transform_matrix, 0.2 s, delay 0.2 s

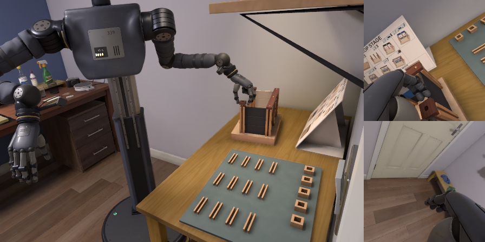R 483 -208 253, 0 0 -100, 100 0 0, 96, tips 15 -12 123, 21 106 124, 4 106 125, -13 107 122, -28 104 102. L 57 578 208, 3 0 -100, -53 -85 -1, 36, tips 15 -21 125, 24 -71 126, 7 -72 126, -10 -40 61, -22 -40 54. Base. Camera 1176 178 664, -90 7 -42, 12 99 -9
right matrix: 0.000 1.000 -0.001 0.483 1.000 0.000 0.000 -0.208 0.000 -0.001 -1.000 0.253; gripper: 0.096; thumb: 0.015 -0.012 0.123; index: 0.021 0.106 0.124; middle: 0.004 0.106 0.125; ring: -0.013 0.107 0.122; little: -0.028 0.104 0.102
left matrix: 0.848 -0.529 0.025 0.057 -0.529 -0.849 0.001 0.578 0.021 -0.014 -1.000 0.208; gripper: 0.036; thumb: 0.015 -0.021 0.125; index: 0.024 -0.071 0.126; middle: 0.007 -0.072 0.126; ring: -0.010 -0.040 0.061; little: -0.022 -0.040 0.054
base: 0.000 0.000 0.000

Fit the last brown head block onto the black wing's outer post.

right matrix: 0.000 1.000 -0.001 0.484 1.000 0.000 0.000 -0.208 0.000 -0.001 -1.000 0.253
left matrix: 0.848 -0.529 0.025 0.057 -0.529 -0.848 0.001 0.578 0.021 -0.014 -1.000 0.211; gripper: 0.035; thumb: 0.015 -0.022 0.125; index: 0.024 -0.071 0.125; middle: 0.006 -0.072 0.126; ring: -0.010 -0.040 0.064; little: -0.022 -0.040 0.058
